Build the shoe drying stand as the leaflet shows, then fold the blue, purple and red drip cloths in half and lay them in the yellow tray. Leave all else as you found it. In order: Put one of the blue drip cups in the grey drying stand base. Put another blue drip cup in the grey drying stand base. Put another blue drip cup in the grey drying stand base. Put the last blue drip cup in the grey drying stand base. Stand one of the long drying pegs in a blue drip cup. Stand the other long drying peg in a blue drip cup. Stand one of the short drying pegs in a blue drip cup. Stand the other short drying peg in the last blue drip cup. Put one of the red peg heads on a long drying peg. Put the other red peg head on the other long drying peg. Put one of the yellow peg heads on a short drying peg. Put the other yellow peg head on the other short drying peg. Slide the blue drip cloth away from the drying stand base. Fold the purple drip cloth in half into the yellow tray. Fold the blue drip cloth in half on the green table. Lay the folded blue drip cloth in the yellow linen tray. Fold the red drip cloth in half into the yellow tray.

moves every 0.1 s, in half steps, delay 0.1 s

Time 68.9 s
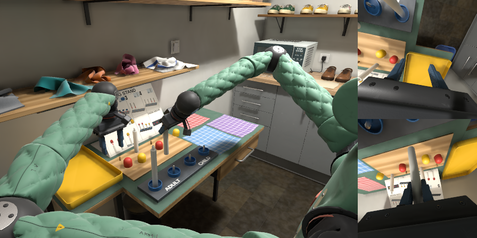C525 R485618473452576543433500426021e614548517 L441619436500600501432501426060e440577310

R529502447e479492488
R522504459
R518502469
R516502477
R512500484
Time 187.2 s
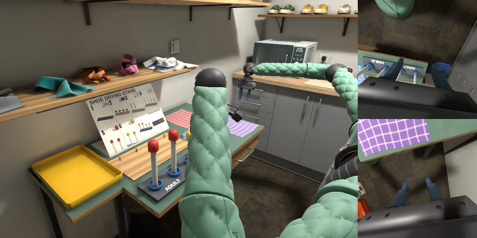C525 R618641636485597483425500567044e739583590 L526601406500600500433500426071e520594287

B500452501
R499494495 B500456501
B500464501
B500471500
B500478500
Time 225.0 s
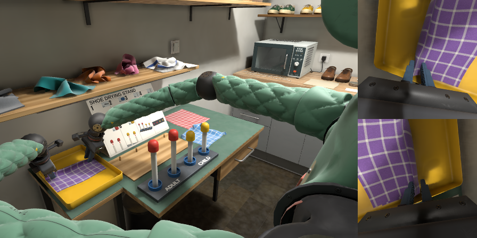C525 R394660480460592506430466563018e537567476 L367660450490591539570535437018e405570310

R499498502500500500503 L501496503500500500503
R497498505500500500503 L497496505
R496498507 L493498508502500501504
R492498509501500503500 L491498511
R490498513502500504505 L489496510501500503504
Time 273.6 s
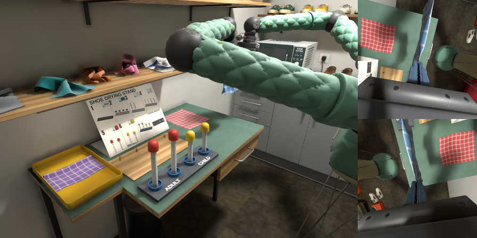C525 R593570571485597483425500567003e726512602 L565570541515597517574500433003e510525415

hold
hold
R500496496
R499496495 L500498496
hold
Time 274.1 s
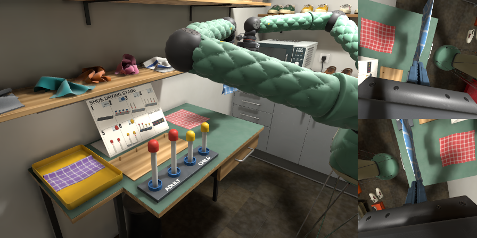C525 R592570571485597483425500566003e726512602 L565570541515597517574500433003e510525414

R500498496
hold
hold
hold
B500504500
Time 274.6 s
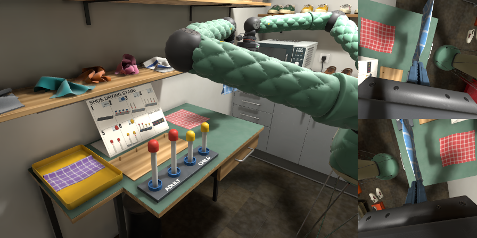C525 R592570571485597483425500566003e725512602 L565570541515597517574500433003e510525414

B500511500
B500517500
B500524500
B500530500
B500536500
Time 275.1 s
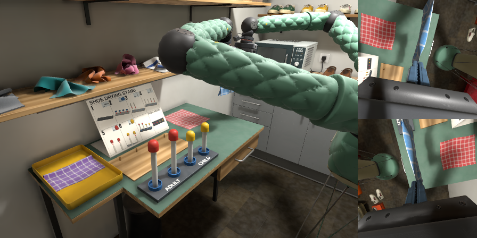C525 R586570564485597483425500566003e720511597 L559570534515598517574500433003e505525408

B500541500
B500547500
B500553500
B500557500
B499560500
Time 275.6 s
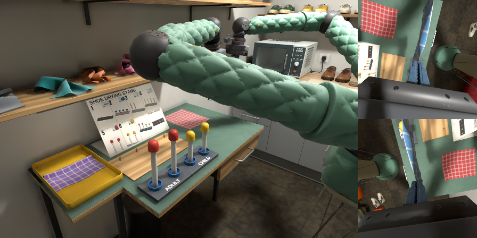C525 R570570546485597483425500567003e705511579 L543570516515598517574500433003e489525391

B499562501
B500565501
B500567500
B500566500
B500569500
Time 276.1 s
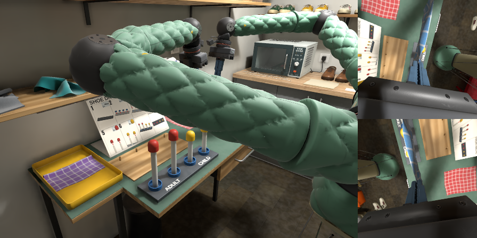C525 R546570519485597483425500566003e682511553 L519570489515597517574500433003e466525365

B500568500
B500565501
B499565501
B499562500
B500560500
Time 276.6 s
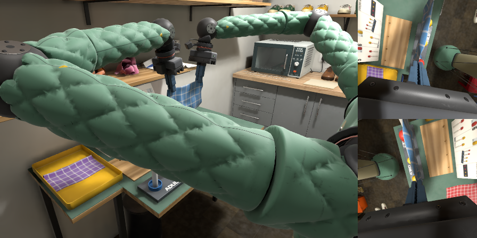C525 R522570492485597483425500566003e657512526 L494570461515597517574500433003e442525338

B500555500
B500551500
B500547500
R503496499 B500541500
B500535500
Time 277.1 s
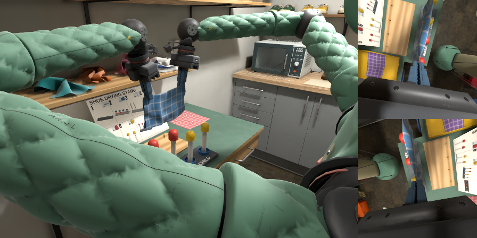C525 R503570470485597483425500566003e638512504 L475570440515597517574500433003e422525316

B500529500
B500523500
B500517500
B500509500
hold
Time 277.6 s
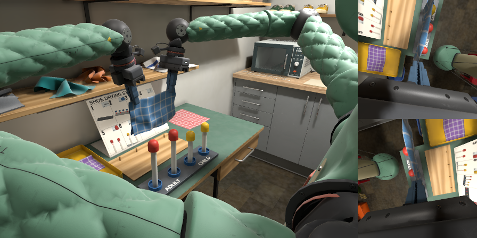C525 R494570460485597483425500566003e628512493 L467570430515597517574500433003e412525305

hold
hold
hold
R493498491 L495498492
R486500489502498501500 L489500487502498501500
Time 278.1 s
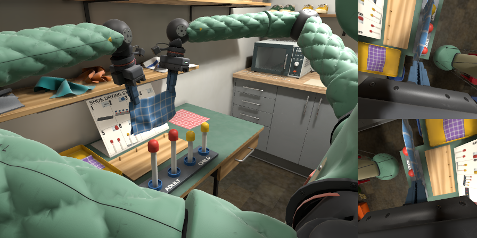C525 R494570461485597483425500566003e627512492 L467570431515598517574500433003e412525304

R478504487502494501500 L483504482502494501500
R470506484502492501500 L477506479502492501500
R460510481502490504500 L470510473502490504500
R449514476504488505500 L464514467502488504500
R442514472504488505500e427500498 L460514462502488504500
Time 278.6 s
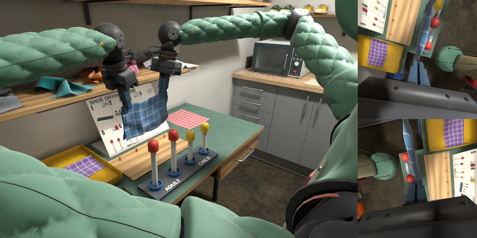C525 R486573457484597483421497561003e619511492 L461573425511597519579503439003e410526298

R437516469504486505500e421500495 L453516458504486505500
R435516468503486507500e420506494 L451516457504484505500
R436516471503486507500e421512495 L453516458503486507500
R438516472503486507500e422514493 L456516460503486507500
R440520476503486507500e424516491 L457518463502484504500
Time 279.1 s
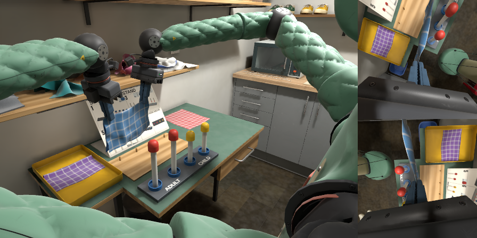C525 R468578450482597484414492550003e602511491 L448578415504597523586509450003e408529283

R450534486503486507500 L465532477503486507500
R456546499504488509500 L474546493504488509500e495520497
R464556509505490510500 L480556502503488511500e496516507
R467560513504488512500 L483558506503488511500
R469558512503488511500 L484556504504488509500
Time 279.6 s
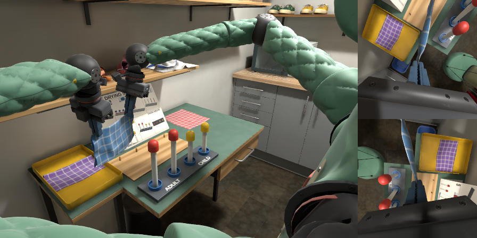C525 R454591449477596485409484538003e589516490 L439591411494596526591516462003e407533275

R469556509504488512500 L484556504505488510500
R467556508504488512500 L482556503504488512500
R467556508504490512500e462540501 L480556502504490512500
R466552505504498512500e463536499 L472552504504496512500
R468544502506504513500e464532497 L465544504506504513500
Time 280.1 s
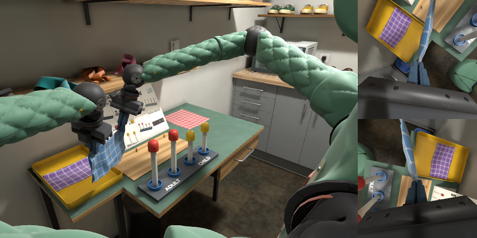C525 R444607452468594486408473528003e582526492 L432607413482594529592527472003e406539277

R471540501507510516500e470522496 L456540504507512516500
R471536499508516519500 L450536505508516519500
R470534496508518519500 L448534506508516519500e498522496
R472534497508518519500 L446534507508516519500
R475526499507518516500 L452526511507518516500
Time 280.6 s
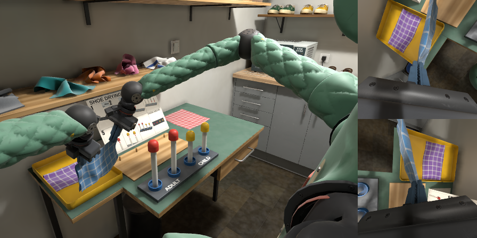C525 R435619451453588497417458537003e576529491 L419619414471588538583542463003e405545274

R477518500507518516500 L454520514508520514500
R480512502508520514500 L455512517508520514500
R484510504509520512500 L458508519509520512500
R485506502507520511500 L461506518508518510500e499514506
R485508502507520511500 L462506517507518511500
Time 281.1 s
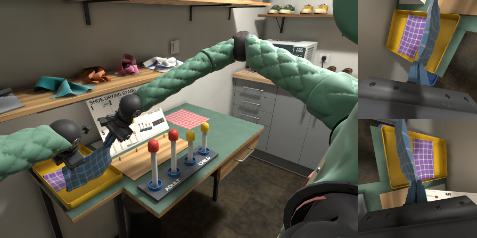C525 R429624452444582511430446546003e570531489 L407624418469582548570554453003e404550270

R487506502507516509500 L468504514505516510500
R492504502505512508500 L478504510505512508500
R495500501504508505500 L486500508504506505500
R499500502 L494498506503504502500
R502498501502502501500
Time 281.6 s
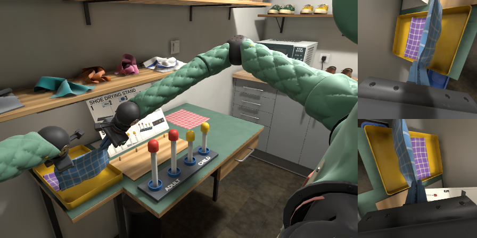C525 R425626453440577523441439552003e565535488 L398626422470577556559561448003e404552268

Re489504496
hold
hold
hold
hold
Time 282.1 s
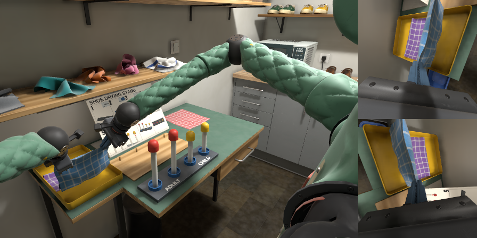C525 R425626453440577523441438552003e565534487 L398626422470577557559562448003e404552268

L503498502
R503498502
hold
L504496500
R503496499
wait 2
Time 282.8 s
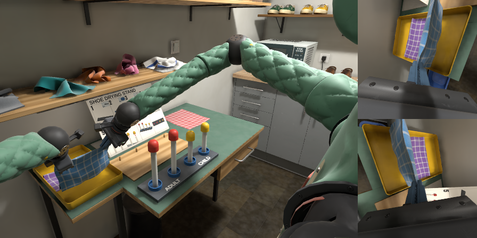C525 R425626453440577523441438552003e565534487 L398626423470577557559562448003e404552269

hold
R502502501498500499500 L502500501498500499500
R502506501 L502506501
R502514501497500498500 L502516501497500498500
R502524501496500495500 L502524501496500495500
R501530503494500494500 L498528503496500495500e498512527
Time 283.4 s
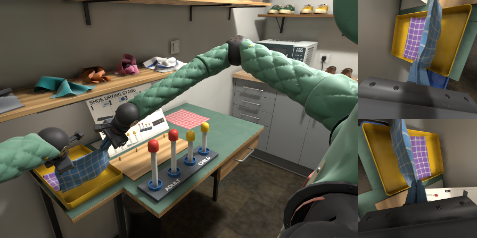C525 R425628453441578522440440553003e564535487 L398628423471578556560560447003e404553270

R497534505494500494500 L497532505494500494500e498510534
R491528511496500495500 L491528511494500494500e498510534
R485524517496500495500 L485522517496500495500e499512537
R481520519494500494500 L481520519496500495500
R481520519496500495500 L480518518494500494500
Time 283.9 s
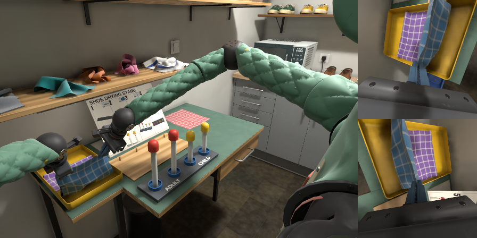C525 R422637456446582518437446556003e561540486 L395637425476582552563554444003e404555275

R480518521496500495500e468522488 L479518520496500495500
R481520519495500497500e468524488 L481520519495500497500
R482520517495500497500 L482520517495500497500
R482522517496500495500 L483520520496500495500
R480520521496500495500 L481520519496500495500
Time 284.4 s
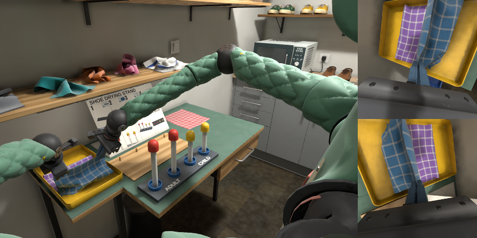C525 R416643461450585514435452558003e555543484 L389643431480585548565548442003e404556283

R480520521496500495500 L480522518496500495500
R482522517496500495500 L482522517496500495500
R482522517496500495500 L482520517496500495500
R482520517496500495500 L482518517494500494500
R482520517494500494500 L482520517494500494500
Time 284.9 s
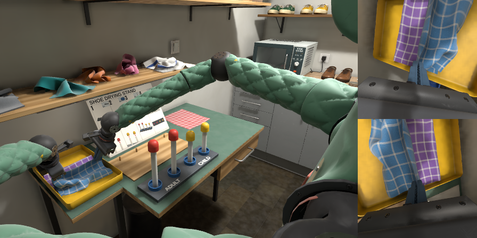C525 R410650467454588511432458560003e550550482 L383650436484588545568543440003e404561291

R482522517494500494500 L481522519494500494500
R482522517494500494500 L483520520494500494500
R485518517494500494500 L485518517494500494500
R487514513496500495500 L488516512
R493510508 L491508507498500499500
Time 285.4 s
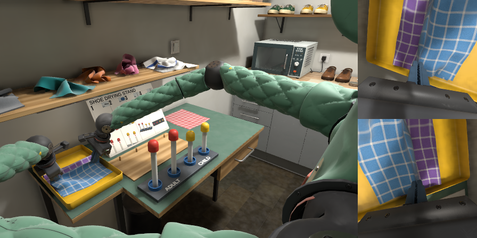C525 R404657472460591505430465562003e545558479 L377657441490591539570534437003e406566300

R497502505500500500500 L495502504498500499500
R501498503
L503498502
hold
hold
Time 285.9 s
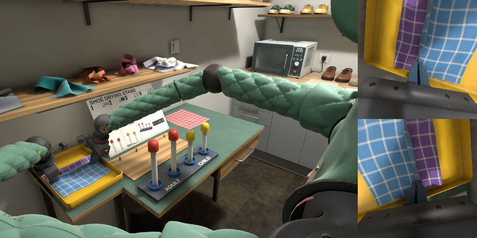C525 R403659473461592505429467563003e543561478 L375659442491592538570533437003e406567303

R498494503498500499515 L498496503500498500515
R496492507 L496494507
R497494505 L497494505
hold
hold
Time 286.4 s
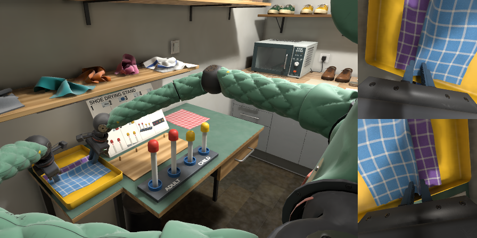C525 R401658474461592504429468563018e542561478 L374659444491592538571533437018e407568304

hold
hold
hold
R502498501502500501500 L502496501
R498496503502500501503 L500496504499500502503
R496494507502500504500 L496496507501502503500
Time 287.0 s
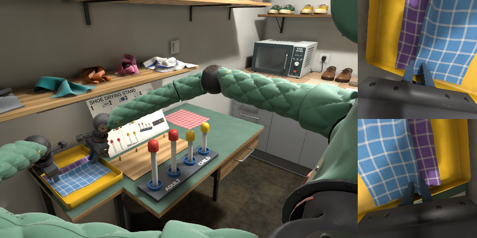C525 R401659474461592504429467563018e542561478 L374658444491592538571533438018e407567304

R493494508504500505504 L493494508504500505507
R496490507508500507500 L494488506507500509500
R499480502510500511504 L499480502510500511504e501500505
R507472497513502517500e498482499 L507472497514500515500
R513468489515500518500 L512466491515500518500
